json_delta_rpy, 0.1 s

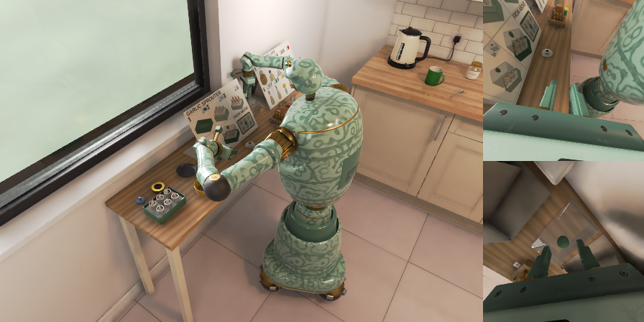R 652 -267 925, 1 1 -100, 89 -46 1, 50. L 348 216 960, 0 -81 -58, -100 0 -1, 26. Base. Camera -484 1146 1983, 48 -58 -66, -77 -64 0

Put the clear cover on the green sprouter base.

{"right": {"position": {"x": 0.1, "y": 0.5, "z": -7.5}}}
